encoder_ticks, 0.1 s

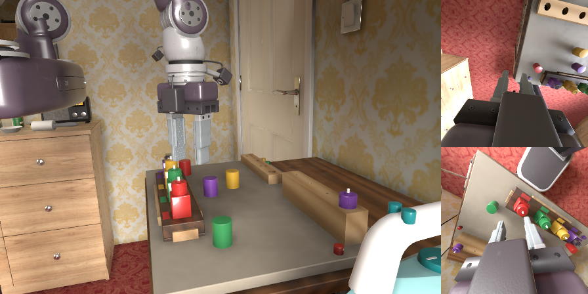R joints -11 1 64 95 -1 21 150, 337 -133 162, -1 -1 -100, -67 75 0, 42. L joints 21 19 31 97 0 32 -21, 409 320 228, 1 0 -100, -1 -100 0, 27. Torso joints 812. Base. Camera 262 -658 291, 23 95 -22, 97 -25 -4
1917,2060,2780,3129,2039,2281,3760,42,2281,2261,2404,3157,2046,2412,1811,27,812,0,0,2048

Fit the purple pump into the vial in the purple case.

1957,2116,2744,3063,2013,2324,3477,42,2281,2256,2401,3159,2046,2418,1811,27,808,0,0,2048
